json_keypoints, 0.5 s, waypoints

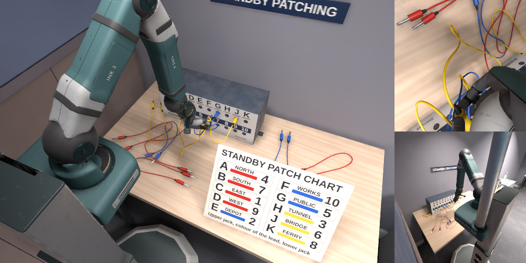R 473 -161 192, 45 -69 -56, 18 69 -70, 2, tips 16 34 106, 18 57 108, 7 45 62. Base. Camera -154 -431 963, 58 30 -76, 41 -91 -5
{"arm": {"points": [419.6, -77.4, 259.2, 471.5, -168.0, 199.1, 475.5, -153.1, 184.0], "thumb": [15.5, 34.3, 106.2], "index": [18.4, 56.8, 108.4], "middle": [6.6, 45.1, 62.0]}, "base": [0.0, 0.0, 0.000]}

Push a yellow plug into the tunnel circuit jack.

{"arm": {"points": [462.9, -121.2, 195.0, 527.5, -208.2, 142.4, 528.4, -195.8, 126.8], "thumb": [20.0, 55.9, 92.2], "index": [23.2, 34.8, 92.6], "middle": [6.6, 45.1, 62.3]}, "base": [-0.3, 0.0, 0.000]}
